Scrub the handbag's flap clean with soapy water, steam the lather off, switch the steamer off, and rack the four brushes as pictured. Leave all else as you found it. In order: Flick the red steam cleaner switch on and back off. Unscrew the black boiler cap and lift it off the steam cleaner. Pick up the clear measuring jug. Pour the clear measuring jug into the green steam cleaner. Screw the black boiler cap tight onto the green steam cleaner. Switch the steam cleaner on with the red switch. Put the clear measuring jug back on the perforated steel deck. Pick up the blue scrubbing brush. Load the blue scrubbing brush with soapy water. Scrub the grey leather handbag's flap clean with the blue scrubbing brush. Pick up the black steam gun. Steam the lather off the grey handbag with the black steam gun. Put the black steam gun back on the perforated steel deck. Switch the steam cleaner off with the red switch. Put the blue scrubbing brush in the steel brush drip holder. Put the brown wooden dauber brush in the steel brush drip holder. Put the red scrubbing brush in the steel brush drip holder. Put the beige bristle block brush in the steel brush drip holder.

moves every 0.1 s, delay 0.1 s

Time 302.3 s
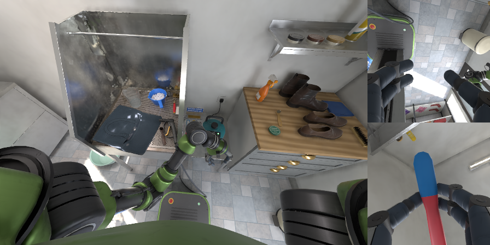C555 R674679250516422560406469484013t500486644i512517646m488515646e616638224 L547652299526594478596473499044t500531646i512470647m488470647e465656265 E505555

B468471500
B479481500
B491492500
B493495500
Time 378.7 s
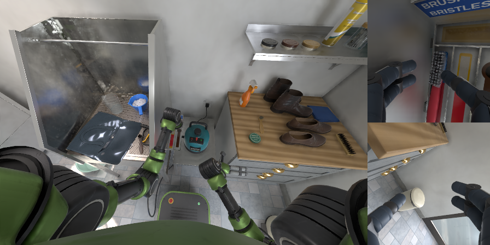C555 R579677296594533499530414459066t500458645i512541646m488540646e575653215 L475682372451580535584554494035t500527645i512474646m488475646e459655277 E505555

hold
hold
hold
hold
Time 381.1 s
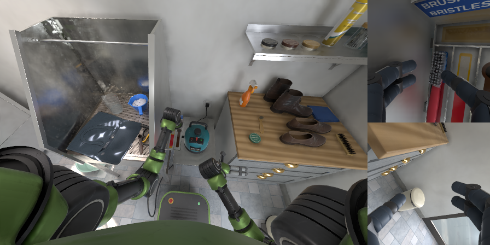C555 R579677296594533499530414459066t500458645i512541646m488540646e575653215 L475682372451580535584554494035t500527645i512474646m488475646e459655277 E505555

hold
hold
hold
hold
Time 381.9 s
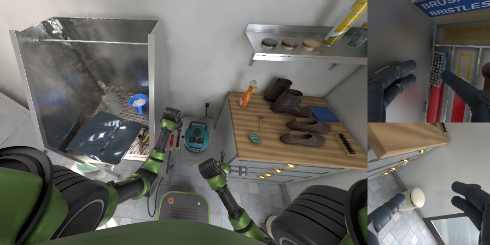C555 R579677296594533499530414459066t500458645i512541646m488540646e575653215 L475682372451580535584554494035t500527645i512474646m488475646e459655277 E505555

hold
hold
hold
hold
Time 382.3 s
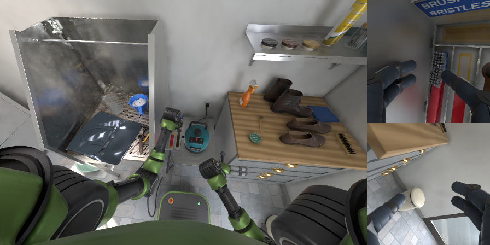C555 R579677296594533499530414459066t500458645i512541646m488540646e575653215 L475682372451580535584554494035t500527645i512474646m488475646e459655277 E505555

hold
hold
hold
hold
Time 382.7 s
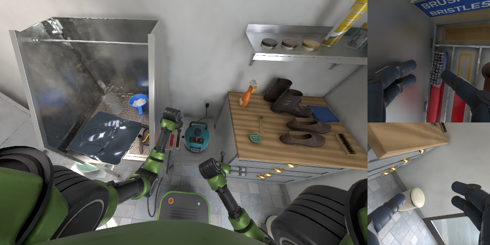C555 R579677296594533499530414459066t500458645i512541646m488540646e575653215 L475682372451580535584554494035t500527645i512474646m488475646e459655277 E505555

hold
hold
hold
hold
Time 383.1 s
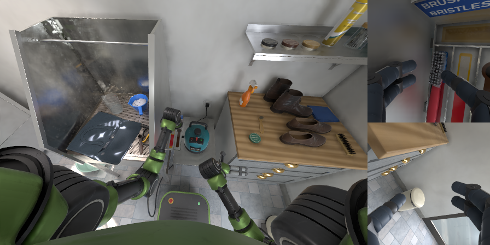C555 R579677296594533499530414459066t500458645i512541646m488540646e575653215 L475682372451580535584554494035t500527645i512474646m488475646e459655277 E505555

hold
hold
hold
hold
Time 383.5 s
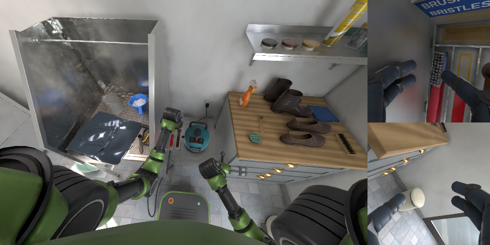C555 R579677296594533499530414459066t500458645i512541646m488540646e575653215 L475682372451580535584554494035t500527645i512474646m488475646e459655277 E505555

hold
hold
hold
hold
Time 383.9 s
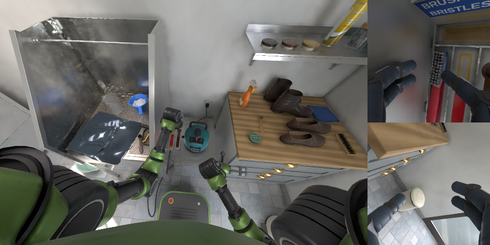C555 R579677296594533499530414459066t500458645i512541646m488540646e575653215 L475682372451580535584554494035t500527645i512474646m488475646e459655277 E505555

hold
hold
hold
hold
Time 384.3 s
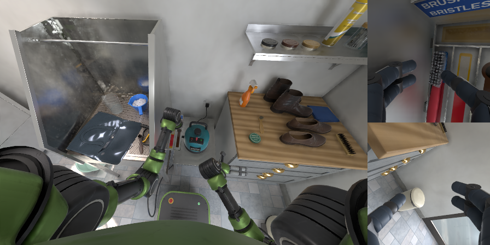C555 R579677296594533499530414459066t500458645i512541646m488540646e575653215 L475682372451580535584554494035t500527645i512474646m488475646e459655277 E505555

hold
hold
hold
hold
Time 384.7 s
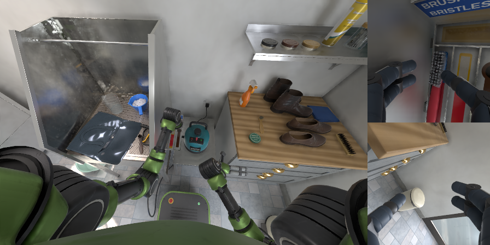C555 R579677296594533499530414459066t500458645i512541646m488540646e575653215 L475682372451580535584554494035t500527645i512474646m488475646e459655277 E505555

hold
hold
hold
hold
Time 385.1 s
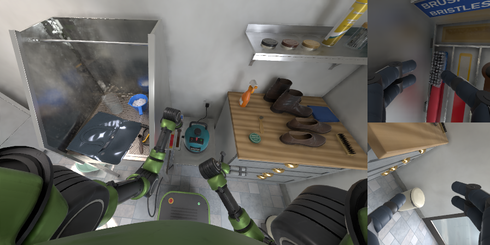C555 R579677296594533499530414459066t500458645i512541646m488540646e575653215 L475682372451580535584554494035t500527645i512474646m488475646e459655277 E505555

hold
hold
hold
hold
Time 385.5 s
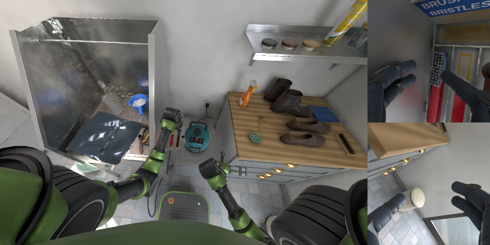C555 R579677296594533499530414459066t500458645i512541646m488540646e575653215 L475682372451580534584554494035t500527645i512474646m488475646e459655277 E505555

hold
hold
hold
hold
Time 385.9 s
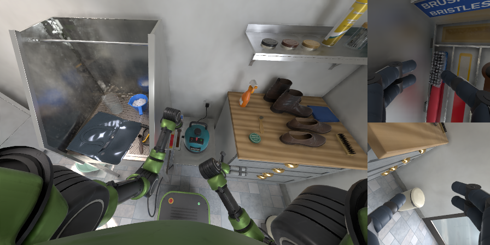C555 R579677296594533499530414459066t500458645i512541646m488540646e575653215 L475682372451580535584554494035t500527645i512474646m488475646e459655277 E505555

hold
L506475501504496496500t500499500i500501500
L512450502509492492500t500495499i500504500m500503500
L515428503513489488500t500498500i500501500m500501500
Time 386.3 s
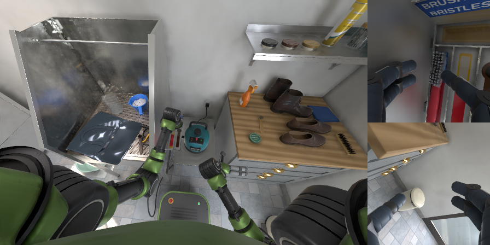C555 R579677296594533499530414459066t500458645i512541646m488540646e575653215 L476678372452580535585553497034t500526645i512475646m488475646e459654278 E505555

L513422502514488486500t500494498i500504499m500504499
L510420502514488485500t500502500i500499500m500499500
L508421502514487485500m500499501
L507421502515487485500t500504501
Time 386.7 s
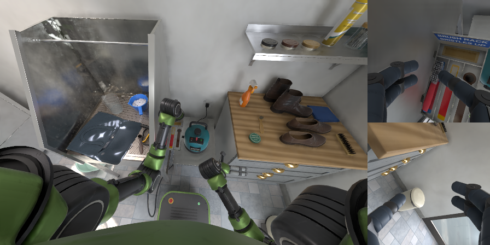C555 R579677296594533499530414459066t500458645i512541646m488540646e575653215 L481650373461581543592535518031t500524645i512476646m488476646e462652284 E505555

L507421501515487485500
L505420499516487485500
L503420498516486485500
L499421497517485486500
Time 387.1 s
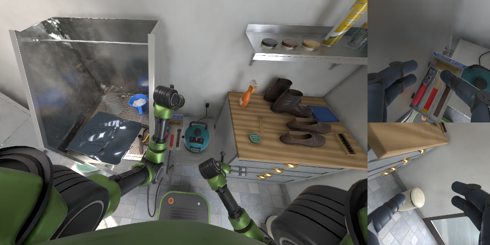C555 R579677296594533499530414459066t500458645i512541646m488540646e574653215 L484623374468579552592514537033t500526645i512476646m488475647e466647293 E505555

L493422497518483487500
L484424498519482488500
L474427499518481488500
L460434501517480490500
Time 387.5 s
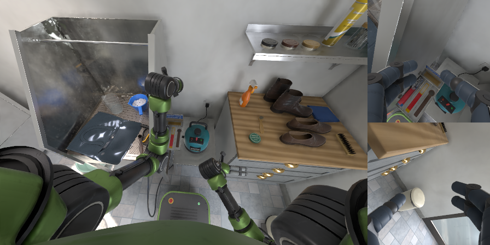C555 R579677296594533499530414459066t500458645i512541646m488540646e574653215 L480598374468572561583491555033t500526645i512476646m488475647e471640303 E505555

L448444503515481491500
L437460506510482493500
L430478507506485495500
L429502507500490496500
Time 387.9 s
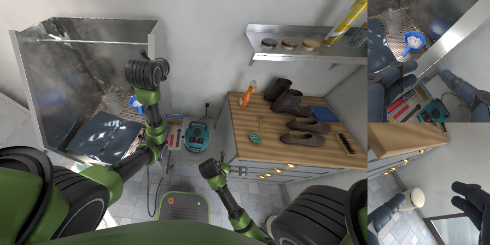C555 R579677296594534499530414459066t500458645i512541646m488540646e574653215 L464583376462568563570476567033t500526645i512476646m488475647e466634313 E505555

L432524506495495497500
L441544504489501498500
L452558503485506499500
L464567502482509499500
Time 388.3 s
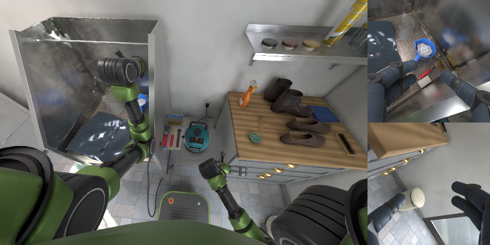C555 R579677296594533499530414459066t500458645i512541646m488540646e575653215 L440594378462574555567480572033t500526645i512476646m488475647e450638310 E505555

L473572502481511498500
L480575502481513498500
L485577501481514498500
L488578500482514497500
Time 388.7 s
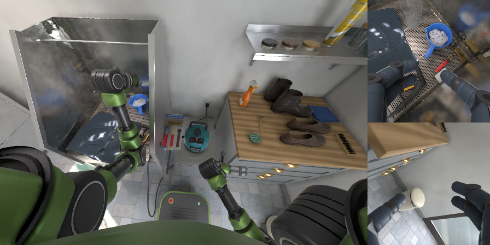C555 R579677296594533499530414459066t500458645i512541646m488540646e575653215 L433616379469584544575493566033t500526645i512476646m488475647e442645299 E505555

L490578499482515497500
L491578498483515496500
L493577497484516495500
L494577496484516494500
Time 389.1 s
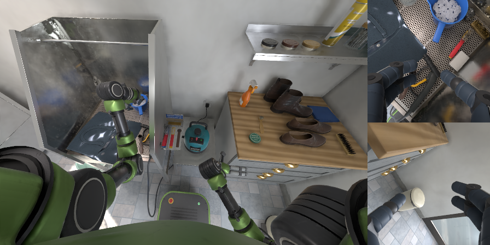C555 R579677296594533499530414459066t500458645i512541646m488540646e575653215 L430646379480594528586503551033t500526645i512476646m488475647e440650291 E505555

L494578494485516494500
L493578493486516494500
L493578492486516493500
L493577490485518492500
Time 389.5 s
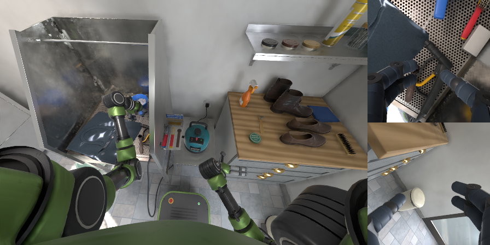C555 R579677296594533499530414459066t500458645i512541646m488540646e575653215 L428672377491599514594504533033t500526645i512476646m488475647e439651287 E505555

L494572488485518492500
L496551490489514494500
L498527493494508496500
hold
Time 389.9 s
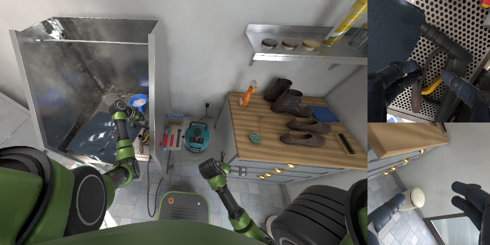C555 R579677296594533499530414459066t500458645i512541646m488540646e575653215 L426691373499600501598500517033t500526645i512476646m488475647e437650289 E505555

hold
hold
hold
L500499500
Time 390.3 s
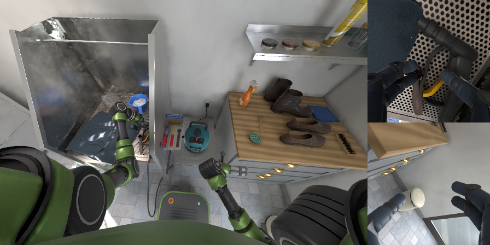C555 R579677296594533499530414459066t500458645i512541646m488540646e575653215 L426692373500600500599499516033t500526645i512476646m488475647e436650290 E505555

hold
hold
hold
hold
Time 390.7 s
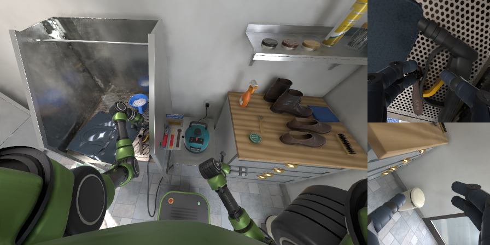C555 R579677296594533499530414459066t500458645i512541646m488540646e575653215 L426692373500600500599500516033t500526645i512476646m488475647e436650290 E505555

hold
hold
hold
hold
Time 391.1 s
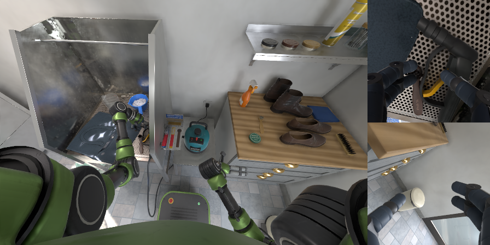C555 R579677296594533499530414459066t500458645i512541646m488540646e575653215 L426692373500600500599500516033t500526645i512476646m488475647e436650290 E505555

hold
hold
hold
hold
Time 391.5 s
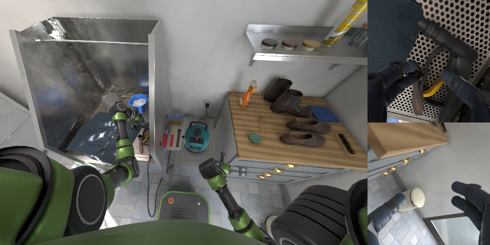C555 R579677296594533499530414459066t500458645i512541646m488540646e575653215 L426692373500600500599500516033t500526645i512476646m488475647e436650290 E505555

hold
hold
hold
hold
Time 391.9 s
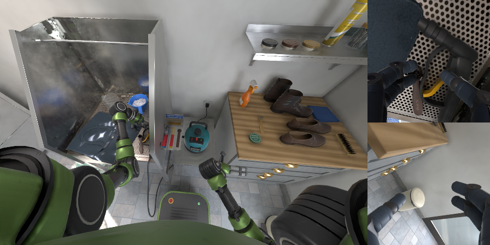C555 R579677296594533499530414459066t500458645i512541646m488540646e575653215 L426692373500600500599500516033t500526645i512476646m488475647e436650290 E505555

hold
hold
hold
hold
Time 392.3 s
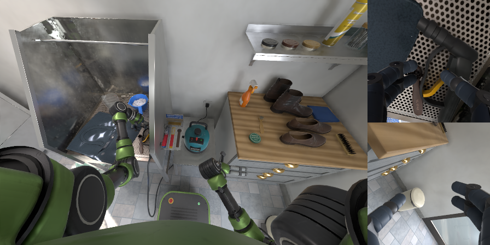C555 R579677296594533499530414459066t500458645i512541646m488540646e575653215 L426692373500600500599500516033t500526645i512476646m488475647e436650290 E505555

hold
hold
hold
hold
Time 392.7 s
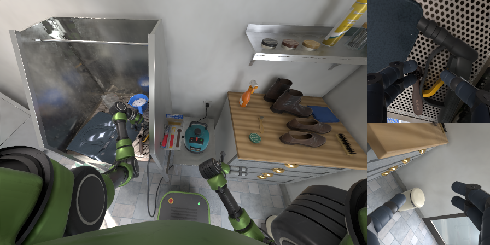C555 R579677296594533499530414459066t500458645i512541646m488540646e575653215 L426692373500600500599500516033t500526645i512476646m488475647e436650290 E505555

hold
hold
hold
hold
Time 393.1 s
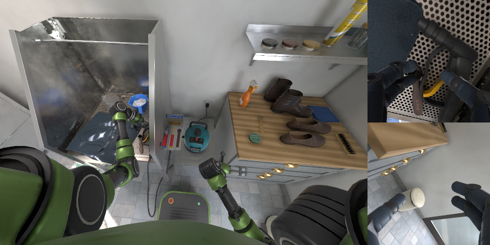C555 R579677296594533499530414459066t500458645i512541646m488540646e575653215 L426692373500600500599500516033t500526645i512476646m488475647e436650290 E505555

hold
hold
L501510501
L502521503
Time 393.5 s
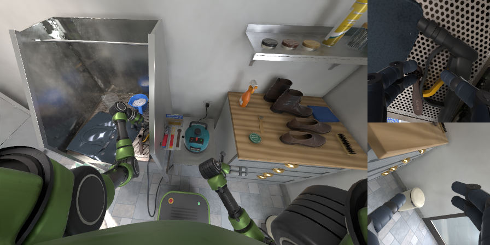C555 R579677296594533499530414459066t500458645i512541646m488540646e575653215 L426692373500600500599500516033t500526645i512476646m488475647e436650290 E505555

L502527504
L502526503
L504520502
L508513500
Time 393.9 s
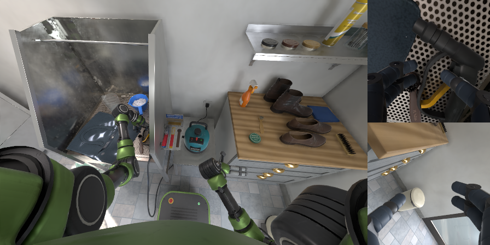C555 R579677296594533499530414459066t500458645i512541646m488540646e575653215 L427701375500600500599499516033t500526645i512476646m488475647e436649290 E505555

L511507499
L514502498
L515501498
L515499498t500501501
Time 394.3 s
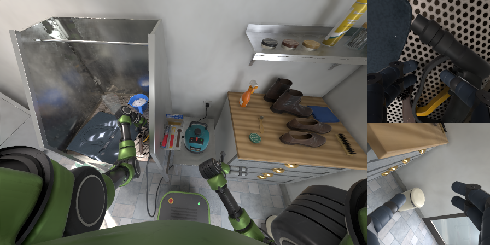C555 R579677296594533499530414459066t500458645i512541646m488540646e575653215 L431703375500600500599500516032t500525645i512476646m488475647e438650289 E505555

L512493498
L507487498
L500480497500499500500
L493477494
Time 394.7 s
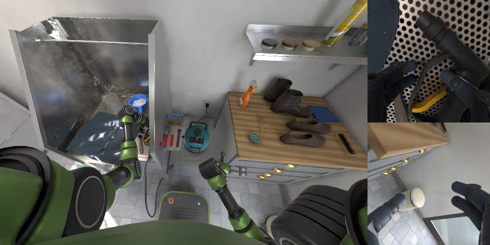C555 R579677296594533499530414459066t500458645i512541646m488540646e575653215 L433700374500600501599500516033t500526646i512476646m488475647e439651288 E505555

L484481486500497500500
L476488479500495500500
L471493473500494500500
L471495473500494500500
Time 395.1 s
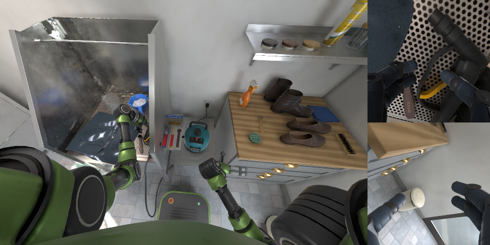C555 R579677296594533499530414459066t500458645i512541646m488540646e575653215 L427695369500600501598500521033t500526646i512476646m488475647e438652284 E505555

L479497480
L489498489
hold
hold
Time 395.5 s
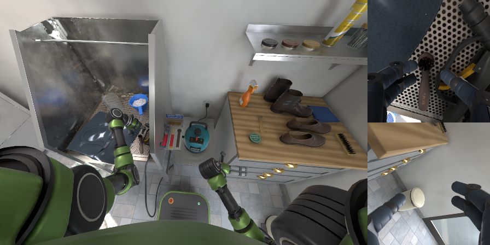C555 R579677296594533499530414459066t500458645i512541646m488540646e575653215 L422695364501600501597499524033t500526646i512476646m488475647e437653281 E505555

hold
hold
hold
hold
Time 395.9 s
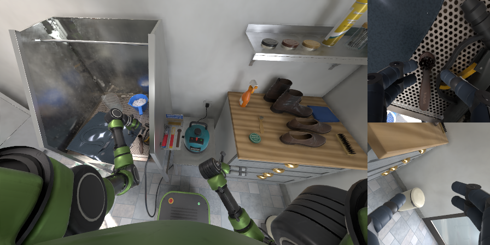C555 R579677296594533499530414459066t500458645i512541646m488540646e575653215 L421695364500600500597500524033t500526646i512476646m488475647e437653281 E505555

hold
hold
hold
hold
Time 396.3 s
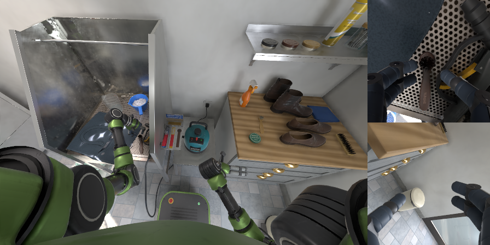C555 R579677296594533499530414459066t500458645i512541646m488540646e575653215 L421695364500600500597500524033t500526646i512476646m488475647e437653281 E505555

hold
hold
hold
hold
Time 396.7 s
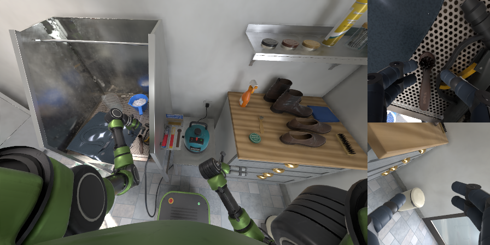C555 R579677296594533499530414459066t500458645i512541646m488540646e575653215 L421695364500600501597500524033t500526646i512476646m488475647e437653281 E505555

hold
hold
hold
hold
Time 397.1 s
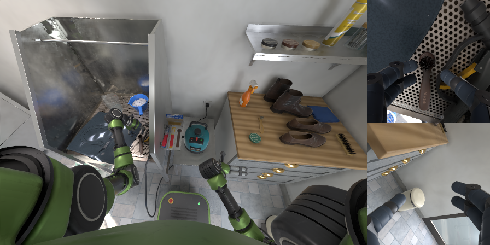C555 R579677296594533499530414459066t500458645i512541646m488540646e575653215 L421695364500600501597500524033t500526646i512476646m488475647e437653281 E505555

hold
hold
hold
hold
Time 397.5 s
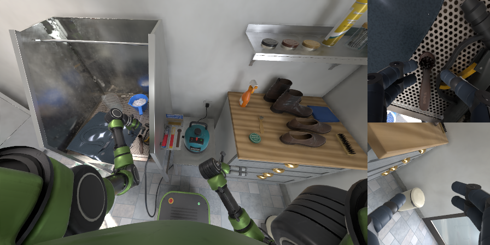C555 R579677296594533499530414459066t500458645i512541646m488540646e575653215 L421695364500600501597500524033t500526646i512476646m488475647e437653281 E505555

hold
hold
hold
hold
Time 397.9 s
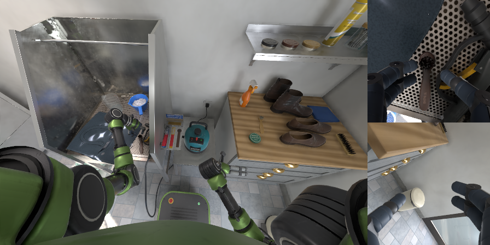C555 R579677296594533499530414459066t500458645i512541646m488540646e575653215 L421695364500600500597500524033t500526646i512476646m488475647e437653281 E505555

hold
hold
hold
hold
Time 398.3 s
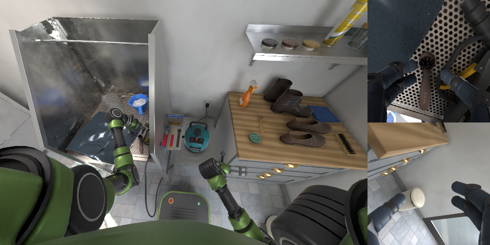C555 R579677296594533499530414459066t500458645i512541646m488540646e575653215 L421695364500600501597500524033t500526646i512476646m488475647e437653281 E505555

hold
hold
hold
hold
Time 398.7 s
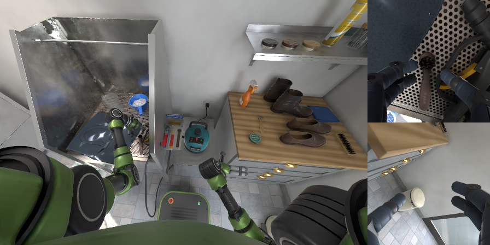C555 R579677296594533499530414459066t500458645i512541646m488540646e575653215 L421695364500600501597500524033t500526646i512476646m488475647e437653281 E505555

hold
hold
hold
hold
